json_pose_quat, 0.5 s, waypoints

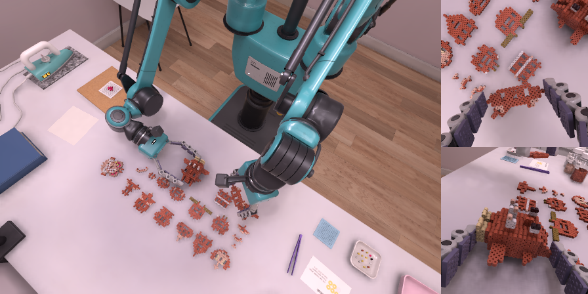R 650 26 29, -9 92 -38, 99 10 0, 89. L 649 201 109, 14 -10 -99, -61 -80 0, 74. Camera 784 190 651, -38 -19 -91, -58 81 7
{"right": {"position": [0.650, 0.026, 0.029], "rotation": [0.415, -0.556, -0.615, -0.374], "gripper": 0.089}, "left": {"position": [0.649, 0.201, 0.109], "rotation": [0.026, 0.944, -0.319, 0.082], "gripper": 0.074}}

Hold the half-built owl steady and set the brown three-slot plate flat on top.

{"right": {"position": [0.650, 0.026, 0.030], "gripper": 0.085}, "left": {"position": [0.642, 0.092, 0.116], "rotation": [-0.001, 0.996, -0.003, 0.085], "gripper": 0.066}}
